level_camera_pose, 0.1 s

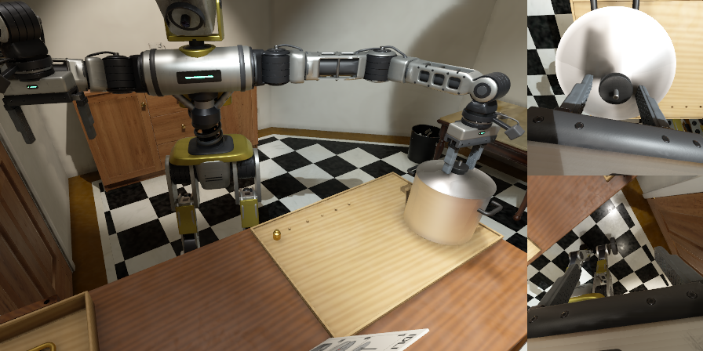R -423 270 575, 0 100 0, -99 0 -14, 110. L 508 432 689, 0 100 0, -96 0 -27, 64. Base. Camera 638, -1 55 84, 100 2 0
R394567394500600500401500486110 L627608422500600500404500473064 B500500500

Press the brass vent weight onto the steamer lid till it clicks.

L625604425500600500404500473064
